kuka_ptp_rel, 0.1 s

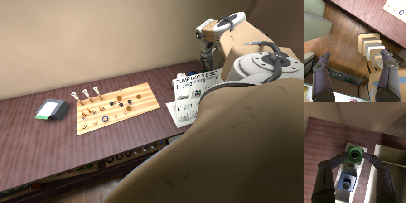R joints 83 69 -121 36 -61 0 -94, 230 -816 952, -16 -44 -88, -94 34 0, 34, tips 0 -25 145, 0 26 146. L joints 154 29 -133 97 -84 52 -131, 355 311 1280, 0 0 -100, 0 -100 0, 126, tips 0 75 146, 0 -74 147. Torso joints 607. Base. Head -48 53. Camera 65 -57 1468, 40 -44 -80, -74 -67 0

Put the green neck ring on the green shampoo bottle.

R: PTP_REL {A1 -0.85, A2 -0.77, A3 -0.07, A4 -1.15, A5 0.39, A6 0.83, A7 0.09}
R: GRIP(19.0)
